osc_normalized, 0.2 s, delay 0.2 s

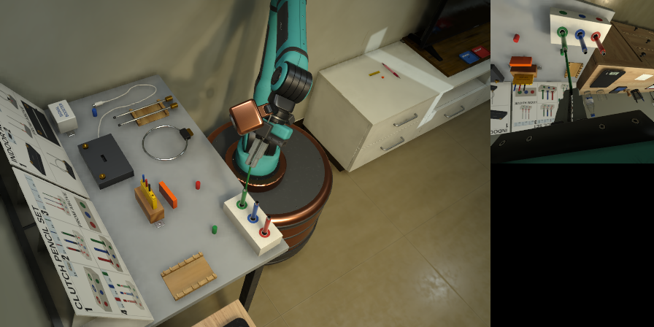R 362 339 254, 56 29 -77, -47 88 -1, 4. Camera 827 902 1152, -39 -49 -78, -86 49 12

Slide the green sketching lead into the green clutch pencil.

[-0.001, 0.000, -0.080, 0.000, 0.000, 0.000, 1.00]
